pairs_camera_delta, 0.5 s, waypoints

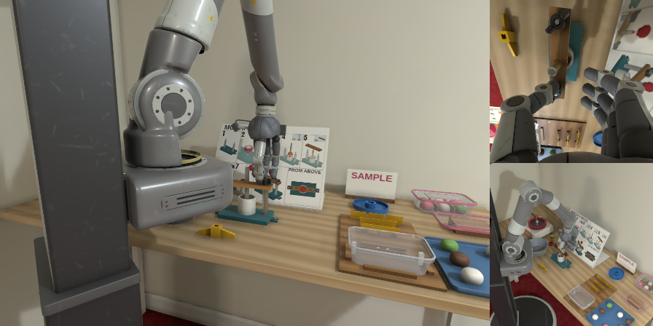R 53 31 883, -4 98 18, 28 -16 95, 42, tips 0 -35 176, 30 30 178, 0 31 178, -30 30 178. Base. Camera 355, 1 -98 -21

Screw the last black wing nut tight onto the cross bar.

position x=-9 y=-2 z=-2 rotation rx=+0.7 ry=-0.8 rz=-0.7 grip=-9 thumb thumb_x=+0 thumb_y=+15 thumb_z=-6 index index_x=+0 index_y=+8 index_z=+0 middle middle_x=+0 middle_y=+7 middle_z=+0 ring ring_x=+0 ring_y=+8 ring_z=+0 | base forward=+0 left=+0 turn_left=+0.0
